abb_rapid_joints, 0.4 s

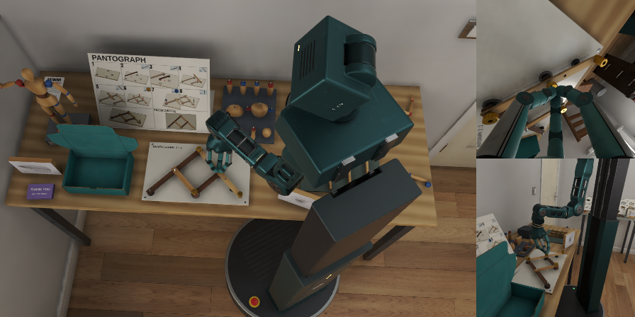R joints -19 0 97 -9 -91 -125, 324 129 868, -39 30 -87, -70 51 49, 0, tips 0 -6 153, 7 4 154, -8 4 154. Torso joints 812. Base. Camera -245 355 2328, 36 -19 -92, -48 -88 0
MoveAbsJ [-18.9,0.3,96.9,-8.5,-90.7,-125.3], vmax, fine, tool0;
g_MoveTo 0.0;
Set_thumb [0.0,-6.4,153.0];
Set_index [7.1,4.1,154.5];
Set_middle [-7.6,4.4,153.9];
Set_torso [812.4];
Set_base [0.0,0.0,0.0];

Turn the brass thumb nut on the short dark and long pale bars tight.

MoveAbsJ [-17.1,-5.0,100.3,-10.4,-95.4,-90.5], vmax, fine, tool0;
Set_thumb [0.0,2.4,148.3];
Set_index [-6.6,-3.7,145.9];
Set_middle [5.2,-3.5,146.3];
